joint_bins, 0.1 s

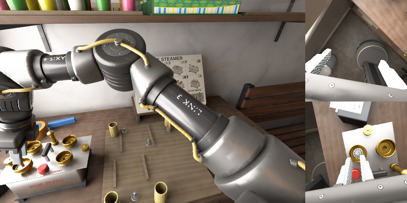R joints 115 -9 -106 67 -61 27 -76, 572 122 181, 10 30 -95, 95 -32 0, 19. L joints -9 135 30 126 -72 44 155, 361 397 281, 0 0 -100, 10 -99 0, 110. Torso joints 603. Base. Head -34 32. Camera 124 -49 542, 70 -48 -52, -56 -83 0

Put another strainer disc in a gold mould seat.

128 142 133 151 129 122 129 60 128 128 128 128 128 128 128 255 128 128 128 128 128 128
